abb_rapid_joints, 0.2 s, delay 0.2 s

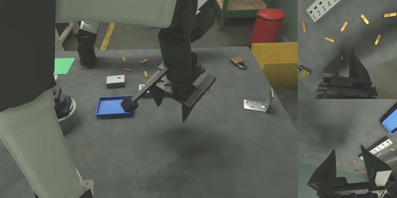R joints 40 5 107 54 89 1, 294 -102 82, 17 16 -97, -63 78 2, 75. L joints 4 25 92 71 73 39, 367 199 64, -15 -29 -95, -60 79 -14, 24. Camera 205 -455 458, 8 73 -68, 99 -15 -5
T_ROB_R: MoveAbsJ [39.6,5.0,107.4,54.1,89.2,0.9], vmax, fine, tool0;
T_ROB_R: g_MoveTo 75.0;
T_ROB_L: MoveAbsJ [4.5,25.3,91.8,70.6,72.8,39.4], vmax, fine, tool0;
T_ROB_L: g_MoveTo 23.5;

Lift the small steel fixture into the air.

T_ROB_R: MoveAbsJ [57.3,6.4,110.0,41.4,89.2,-0.2], vmax, fine, tool0;
T_ROB_L: MoveAbsJ [4.7,25.4,92.7,69.8,71.5,41.5], vmax, fine, tool0;
